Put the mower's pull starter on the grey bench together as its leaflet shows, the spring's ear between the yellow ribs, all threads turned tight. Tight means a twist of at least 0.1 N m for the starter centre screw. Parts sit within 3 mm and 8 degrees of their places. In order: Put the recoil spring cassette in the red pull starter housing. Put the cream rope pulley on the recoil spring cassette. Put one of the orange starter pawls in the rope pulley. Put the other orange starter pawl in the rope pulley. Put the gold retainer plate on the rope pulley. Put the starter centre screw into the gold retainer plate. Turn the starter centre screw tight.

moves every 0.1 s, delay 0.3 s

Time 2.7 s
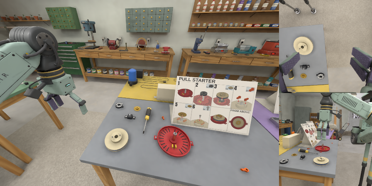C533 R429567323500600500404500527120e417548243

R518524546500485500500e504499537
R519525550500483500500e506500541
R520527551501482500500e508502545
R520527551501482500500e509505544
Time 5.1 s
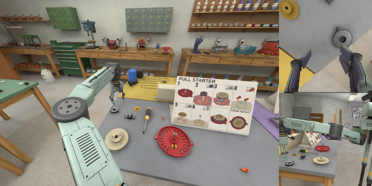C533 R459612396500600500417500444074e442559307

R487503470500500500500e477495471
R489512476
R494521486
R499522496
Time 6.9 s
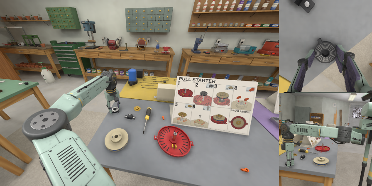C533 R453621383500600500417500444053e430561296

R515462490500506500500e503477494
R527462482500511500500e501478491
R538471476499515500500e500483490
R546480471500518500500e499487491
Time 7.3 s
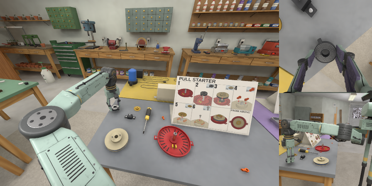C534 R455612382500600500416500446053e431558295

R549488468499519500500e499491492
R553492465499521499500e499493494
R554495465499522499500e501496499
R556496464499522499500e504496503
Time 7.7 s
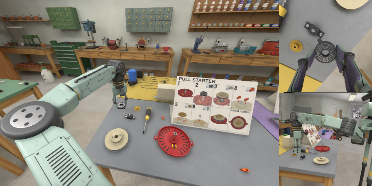C534 R471601372499600501406500466053e431551291

R555497465499521500500e507496507
R556497464499522499500e509497511
R556496464499523499500e512496514
R555496465499522499500e515497518
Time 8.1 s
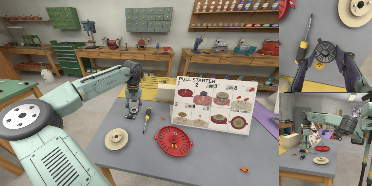C533 R492599357500600501400500495053e431548290

R556496465499522499500e520495521
R557497464500522499500e523507530
R555497464500522500500e527511534
R551501468500520500500
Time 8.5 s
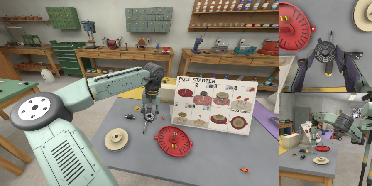C533 R515598342500600500404500526053e436546295

R546505471499518500500
R530510481499512499500
R515513490499506499500
R505510497
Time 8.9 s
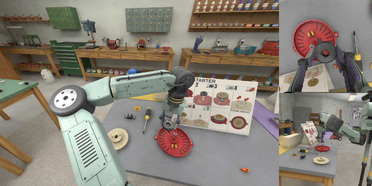C534 R536597328499600501416499554053e447548308

hold
hold
hold
R501502500500498500500
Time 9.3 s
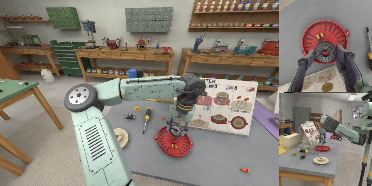C534 R543601323500600500420500561053e453549313

R502505499500496500500
R502507499500496500500
R500508499e499499499
R500512500
R500517500
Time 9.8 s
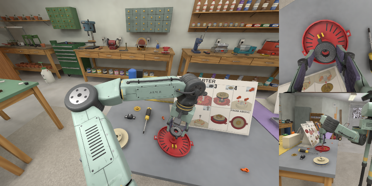C533 R543602323500600500419500558053e454549313

R500522500
R500523500
R500520499
R500514500
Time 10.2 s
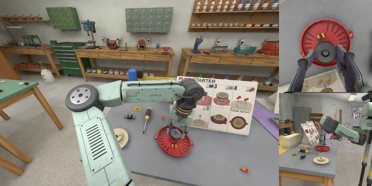C533 R543608323500600500418500557053e453551314

R500510500
R500507500
hold
R500501500500500500513
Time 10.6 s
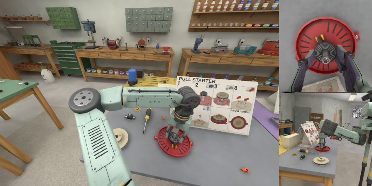C534 R543616323500600500418500557053e453555315

R500499500e500497499
Re501496499
hold
hold
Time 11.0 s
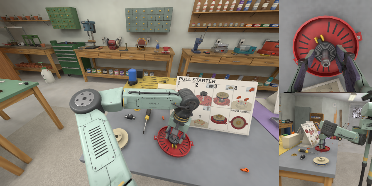C533 R543618323500600500418500557053e453556315

hold
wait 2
R500492500
R499483500500500500508
R496470500501499500500
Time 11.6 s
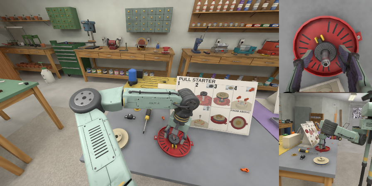C533 R543617323500600500418500557066e453555315

R489462501500498500500
R473465501500495500500e478487477
R458475501500492500500e466493468
R446486501500489500500e458502461
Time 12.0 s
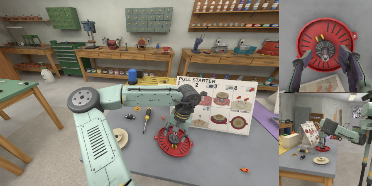C534 R543611323500600500418500557071e453552314

R440494501499488500500e456510457
R437500501499488501500e457513453
R437502501500488501500e462514451
R438503501500488501500e467515451
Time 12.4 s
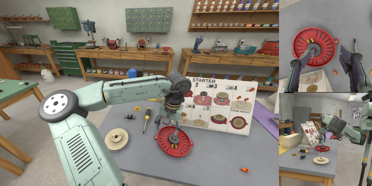C533 R527599324501600501412500548074e440550302

R436503501500487501500e471512448
R436503501499487501500e478498443
R438503501499488500500e484497446
R442506501500488501500e487504454
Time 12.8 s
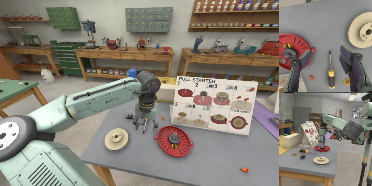C533 R502600325501600501405500532074e423556282

R450511501500490501500e490512466
R467514501500493501500e494511479
R482515501e496510489
R495509500e499504498
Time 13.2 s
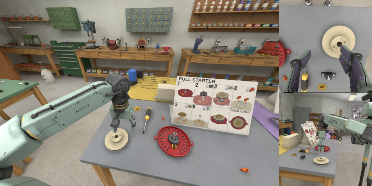C533 R476601325501600500401501515074e415558261

R499504500
hold
hold
R501505500
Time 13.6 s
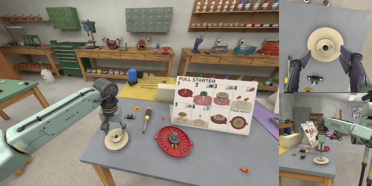C534 R467606326500600500400500508074e413562255

R501512499
R500519499
R500521500
R500518500
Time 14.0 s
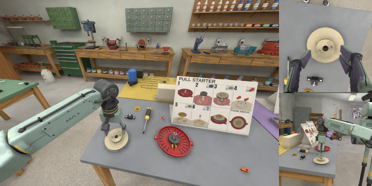C533 R467608326500600500400500509074e413562255

R501512500500500500476
R500506500
R500503500
Re500497498
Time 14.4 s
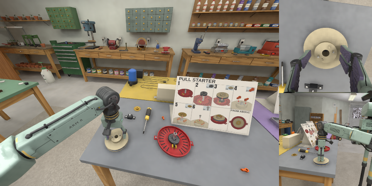C534 R467616326500600500400500509074e412566255

hold
hold
hold
hold
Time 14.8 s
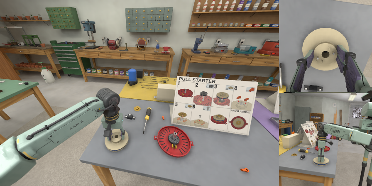C533 R467617326500600500400500508057e412567255

R500493500500500500490
R501484500
R507471500500501500500
R515463500500502500500
R529465500500505500500e509476520
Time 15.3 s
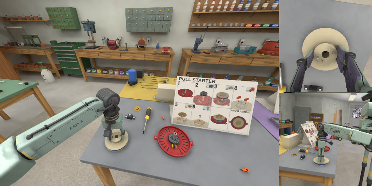C534 R467616325500600500400500508056e412566254

R541470499500507500500e512475527
R551480499500509500500e514479535
R556485499500510500500e517481540
R560491499500510499500e521481543
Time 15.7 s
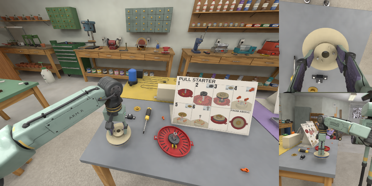C533 R473603325500600500401500512056e414559259

R562493498500510499500e525482545
R562495499500510499500e530482546
R562495499500511499500e535487549
R563495499500511499500e539500556
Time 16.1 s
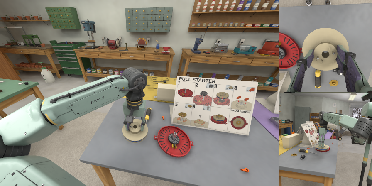C534 R496596325499600500403499525056e422550275

R563496499500511499500
R558500499500510499500
R550504499500508499500e541502537
R533510499500505499500e528516530
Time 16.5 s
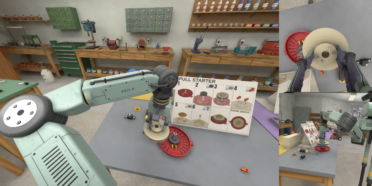C533 R521594323499600500408499539056e436545295

R517513500500503499500e514517518
R506510501e504509507
Re500502501
hold
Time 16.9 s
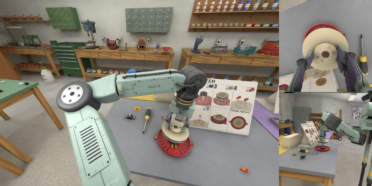C533 R541595323500600500413500550056e453546311

hold
R499503500
R499506500
R499508501
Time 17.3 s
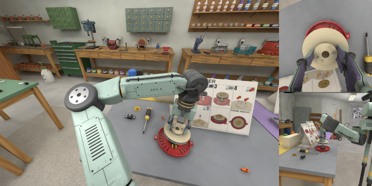C534 R543598323500600500414501551056e454549313

R500509501
R500515500
R500521499
R500520500
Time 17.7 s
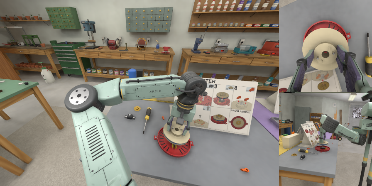C534 R543600323500600500414500551056e453550313

R500515500
R500510500
R500508500
R500504500
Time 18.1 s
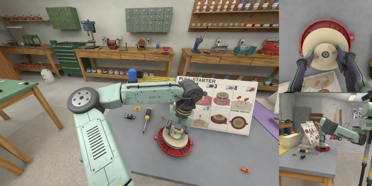C534 R543608323500600500414500551056e453554314

R500501500500500500510
hold
R500499500
hold
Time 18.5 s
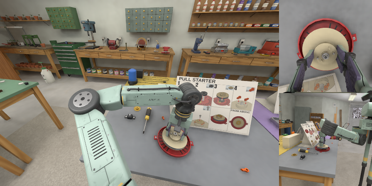C534 R543611323500600500414500551056e453555315

hold
hold
R500491500
R502482499500499500474e503489498
R512474494500497500500e513479500
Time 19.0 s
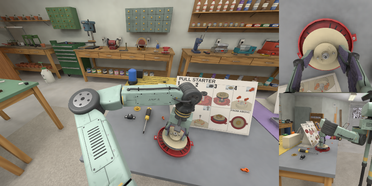C533 R543611323500600500414500551066e453555315

R526473487500495501500e525476506
R542483479500493500500e541491519
R553496473500490500500e553499526
R559505471500488500500e561501526
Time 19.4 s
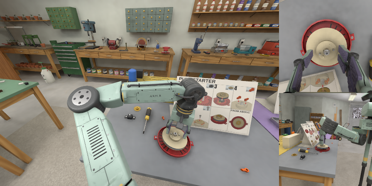C533 R545604322500600500413501549062e455551314

R559507470500488500500e565503522
R560507470500489499500e567501515
R558507471500489499500e566505511
R559507470500488499500e568509507
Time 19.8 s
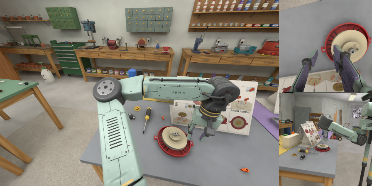C534 R564601312500600500407500537040e475548323

R558508471500488499500
R555512473500489499500
R548516476500491499500
R532519484500494499500
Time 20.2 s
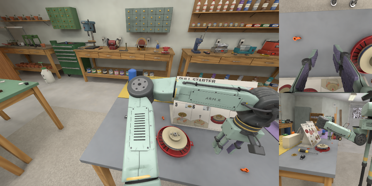C533 R588604299499600500402499521040e503550327

R517518492
R505511498501499499500
R501504500
hold
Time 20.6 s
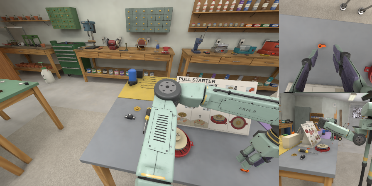C533 R607609289499600500400499509040e525552325

hold
R500509499e500501500
R501518497e502505501
R501521497500499500500e503509502
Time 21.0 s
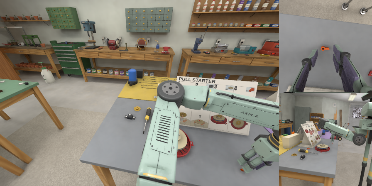C533 R609612288500600500400500508040e526553325

R501517498499499500480e502508502
R500511499
hold
R500501500
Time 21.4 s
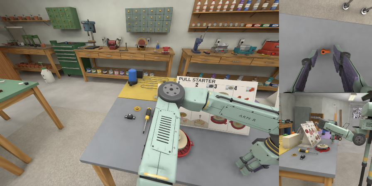C534 R609618287500600500400500507040e527555325

hold
hold
R500491500
R498481501500501500490
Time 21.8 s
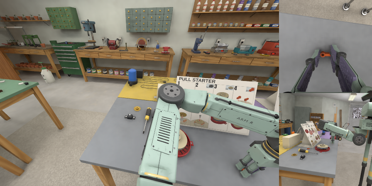C533 R609621287500600500400500507027e527556325

R491468505500507500500
R482462510500514500500e479484500
R468463518500525500500e465489504
R456473525500534500500
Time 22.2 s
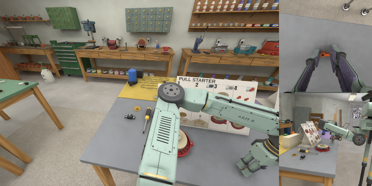C534 R609617287500600500400500507026e526555325

R448484530500540501500
R443491533500544501500
R441494533500546501500e437511501
R440495534500546501500e434502493
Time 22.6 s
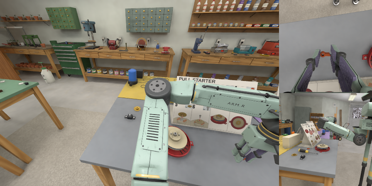C533 R597603294501600500408501539026e513552327

R441494533500546501500e435496486
R441496533500545501500e437496481
R444499532500543501500e441494477
R453503526500537501500e453499479
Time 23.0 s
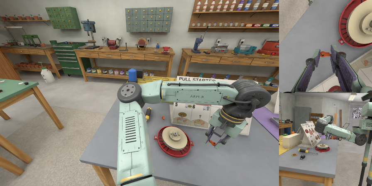C534 R573599308501600500450501586026e487557328

R469509518501525501500
R484514510501513501500
R495511504500505501500
hold
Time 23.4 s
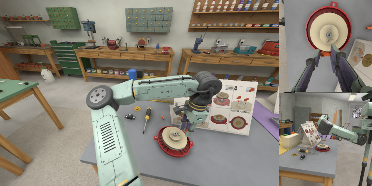C533 R551599321501600499507501600026e462556321

R500500500
hold
hold
R500503499
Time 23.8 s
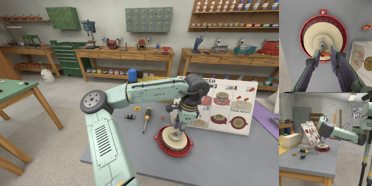C533 R547603324500600500519500598026e459559320

R500507499500499500500
R500509500
R500508500
R500507500
R500506500
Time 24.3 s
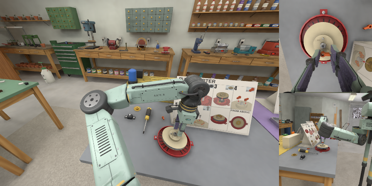C533 R547604324500600500519500598026e458560320

R500504500
R500502500500500500510
R500500500500500500508
R500499500
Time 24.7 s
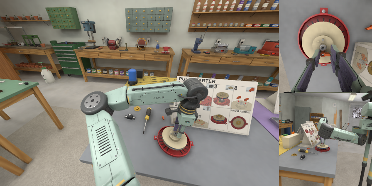C533 R547607324500600500518500598026e458562320

hold
hold
hold
hold
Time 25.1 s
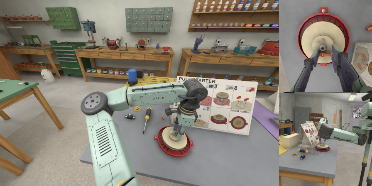C534 R547607324500600500518500598035e458562320

hold
R500493500
R498486502500499500505e499491497
R491482513500495500500e494490494
R483484525500490500500e488493491
R476494538500486500496e484499490
R474505547500483500500e486504492
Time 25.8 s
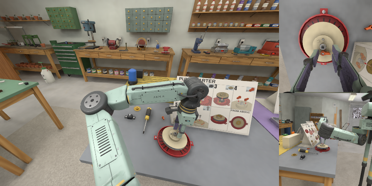C534 R547604324500600500518500598035e458560320

R480510552500481500500e494506498
R487512555501481500505e504506504
R494516551501484500500e510506508
R498520543501487501500
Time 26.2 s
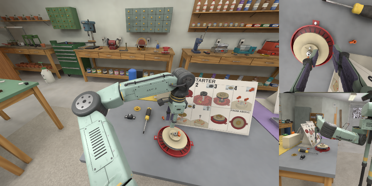C533 R538601338500600499500501600035e453559316

R500520526501491500500
R501517512
R501510503501499500500
hold
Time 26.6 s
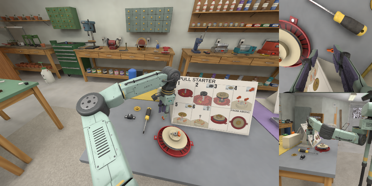C534 R535607359500600499476501597040e456562319

hold
hold
hold
hold
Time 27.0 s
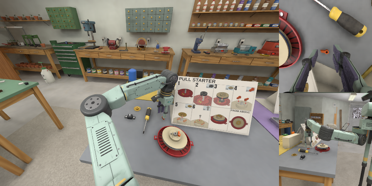C533 R535612362500600499472501596040e456565320

R501509499
R501518498
R501521498e497509500
R501516500500500500480e498506500
R500510500e499503500
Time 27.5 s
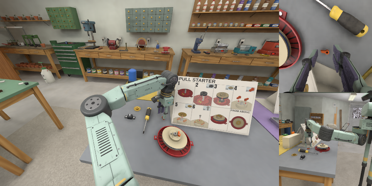C533 R535614361500600500473500596040e456565320

R500506500
hold
hold
hold
